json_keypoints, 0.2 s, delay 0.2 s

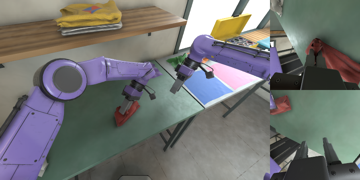R 514 -195 97, -27 34 -90, 69 -58 -43, 41. L 430 55 39, -54 47 -69, 52 -46 -72, 8. Base. Head 0 48. Camera 129 0 519, 67 0 -74, 0 -100 0
{"right": {"points": [546.5, -236.3, 205.1, 493.0, -177.7, 110.0, 535.2, -213.3, 83.9]}, "left": {"points": [494.6, -1.8, 121.9, 436.9, 48.8, 28.6, 422.4, 61.6, 48.7]}, "base": [0.0, 0.0, 0.000], "head": [0.000, 0.837]}

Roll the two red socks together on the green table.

{"right": {"points": [546.8, -236.5, 205.2, 493.2, -177.8, 110.2, 535.5, -213.4, 84.0]}, "left": {"points": [494.4, -7.8, 120.6, 441.5, 37.7, 20.0, 416.4, 59.5, 54.5]}, "base": [-0.1, 0.0, 0.000]}
